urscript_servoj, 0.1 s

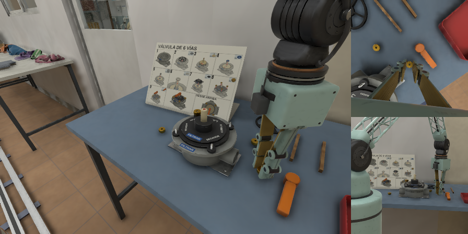R joints 37 47 105 0 29 12, 642 -466 47, 0 0 -100, -75 -66 0, 22. Torso joints 157. Base. Camera 276 -490 406, 64 55 -54, 62 -78 -6
servoj([0.6495, 0.8167, 1.8256, -0.0071, 0.4995, 0.2078])
rq_move(223)
set_torso([0.157])
set_base([0.000, 0.000, 0.0000])

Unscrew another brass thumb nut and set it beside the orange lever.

servoj([0.6492, 0.8211, 1.8249, -0.0084, 0.4964, 0.2068])
rq_move(237)
set_base([0.000, 0.000, -0.0002])
